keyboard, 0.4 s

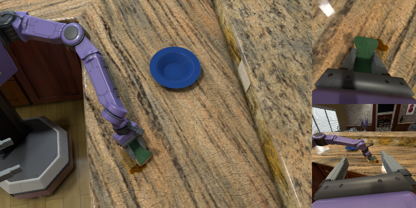R -410 948 352, 88 7 48, 48 -13 -87, 94. L -41 1205 470, 38 85 -36, -69 0 -73, 45. Camera 1230, 2 87 49, 100 -3 0

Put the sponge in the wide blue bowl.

R> a1 s1 L> a33 r1 s45 x2
